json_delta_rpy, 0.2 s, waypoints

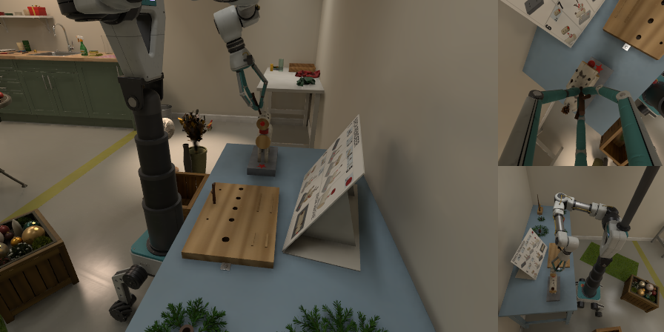R 381 134 235, 33 13 -93, -92 -16 -35, 5, tips 0 -8 199, 8 5 199, -9 5 199. Base. Camera 649 -829 511, -26 85 -46, 95 30 1

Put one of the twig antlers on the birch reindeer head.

{"arm": {"position": {"x": 0.5, "y": 0.1, "z": -0.7}, "rotation": {"roll": 1.2, "pitch": 0.2, "yaw": -0.5}, "grip": 0.00, "thumb": {"thumb_x": 0.0, "thumb_y": 4.7, "thumb_z": -1.5}, "index": {"index_x": -7.6, "index_y": -4.1, "index_z": -2.9}, "middle": {"middle_x": 5.7, "middle_y": -3.1, "middle_z": -2.2}}, "base": {"forward": -0.1, "left": 0.0, "turn_left": 0.0}}
